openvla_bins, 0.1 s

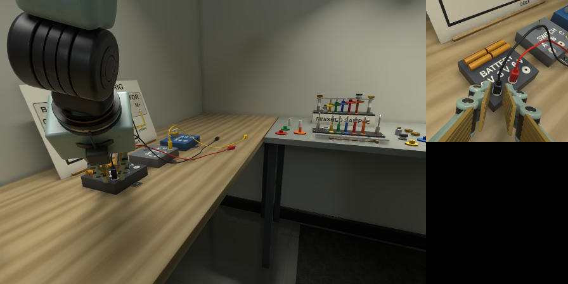R -245 73 542, -23 51 83, 93 -12 33, 22. Camera 283, -2 -96 -29

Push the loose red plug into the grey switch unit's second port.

130 125 123 128 128 128 32
